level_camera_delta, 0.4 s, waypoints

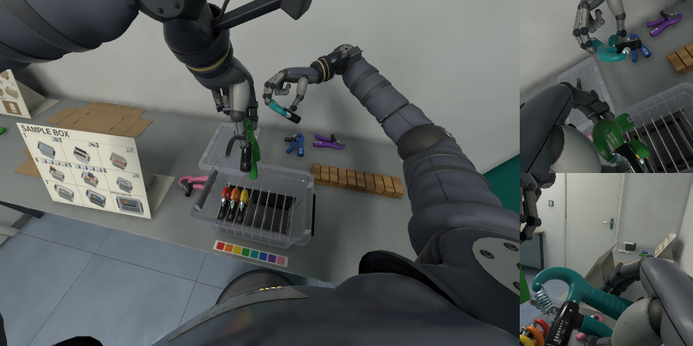R 53 286 448, -47 70 -54, -87 -46 17, 50, tips 16 13 124, 23 78 125, 7 79 125, -10 43 56, -22 42 51. L -25 218 258, 10 97 -22, -13 -21 -97, 52, tips 15 -11 124, 24 -77 126, 6 -79 126, -10 -43 56, -22 -42 51. Base. Camera 621, 0 81 59, 100 0 0

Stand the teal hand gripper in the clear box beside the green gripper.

R506519472483530504485t500520497i499491499m500489497r500499500l500500500 L505580488493512513485t502479497i498510498m501512497r500500500l500500500 B500500500
